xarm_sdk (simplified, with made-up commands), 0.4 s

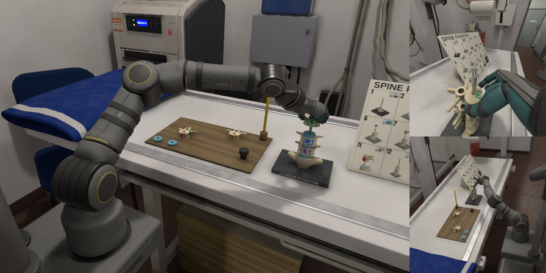R 554 -377 185, 65 3 -76, 4 -100 -1, 26, tips 13 13 104, 12 66 105, 6 38 53. Base. Camera -239 -436 515, 78 41 -47, 47 -88 1
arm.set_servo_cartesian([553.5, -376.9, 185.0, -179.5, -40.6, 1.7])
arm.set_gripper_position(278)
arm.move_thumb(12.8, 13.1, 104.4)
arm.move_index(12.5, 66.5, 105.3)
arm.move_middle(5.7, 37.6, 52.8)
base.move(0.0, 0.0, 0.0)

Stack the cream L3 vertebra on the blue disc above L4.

arm.set_servo_cartesian([553.5, -376.8, 156.9, -179.5, -40.5, 1.7])
arm.set_gripper_position(115)
arm.move_thumb(14.0, 30.4, 101.5)
arm.move_index(14.1, 49.6, 102.6)
arm.move_middle(5.7, 37.7, 52.7)
base.move(-0.2, 0.0, 0.0)
